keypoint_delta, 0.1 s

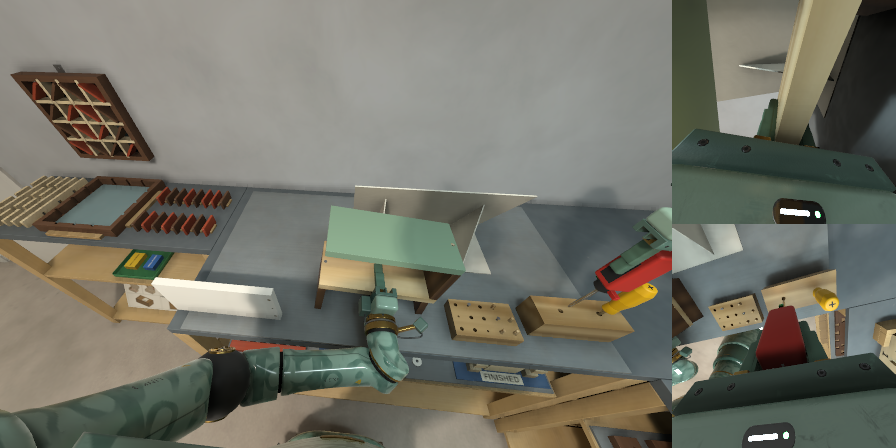R 531 359 242, -2 100 2, 99 2 -11, 42. L 102 519 337, 5 -1 100, -15 99 1, 18. Base. Head 5 46. Camera 627, 0 72 70, 100 0 0

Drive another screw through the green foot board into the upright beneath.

R500498500510500499490499501 L500500500502482499497518500
